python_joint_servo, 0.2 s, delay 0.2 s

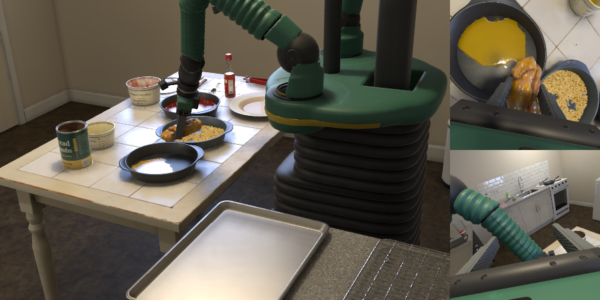R joints -5 -11 1 142 100 57 54, 407 51 510, 43 87 -25, 88 -46 -8, 110. L joints 6 49 25 114 94 -18 120, 517 80 108, 30 -6 -95, 45 -87 20, 51. Torso joints 691. Camera -459 1611 876, 42 -80 -42, -89 -45 -5
right.servo_j([-0.084, -0.187, 0.010, 2.475, 1.751, 0.993, 0.949])
right.gripper.move(0.110)
left.servo_j([0.109, 0.852, 0.440, 1.984, 1.642, -0.313, 2.086])
left.gripper.move(0.051)
torso.move(0.691)

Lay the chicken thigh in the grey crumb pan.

right.servo_j([-0.083, -0.189, 0.010, 2.476, 1.751, 0.993, 0.949])
left.servo_j([0.109, 0.845, 0.452, 1.982, 1.669, -0.323, 2.065])
left.gripper.move(0.046)
